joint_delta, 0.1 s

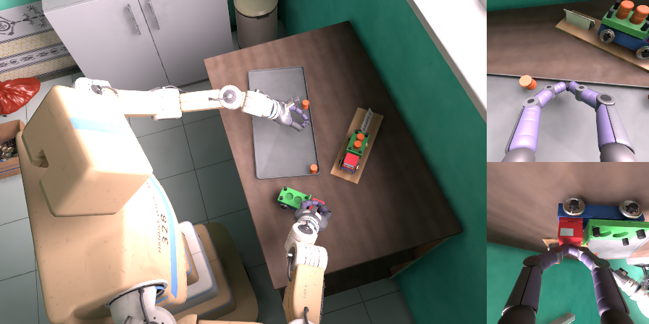R joints 69 29 -94 91 -26 -25 -3, 514 -66 82, 52 49 -70, -68 73 0, 0, tips 0 -5 145, 0 5 146. L joints 34 18 -28 70 -22 -44 131, 617 229 47, 71 -14 -69, -19 -98 0, 1, tips 0 8 145, 0 -10 146. Torso joints 538. Base. Camera 222 -399 1257, 11 42 -90, 93 -37 -6

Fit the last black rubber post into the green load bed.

R499499499498497501501500t500520488i500469480 L491502501583429459536499t500472481i500542469 T499 B500500500
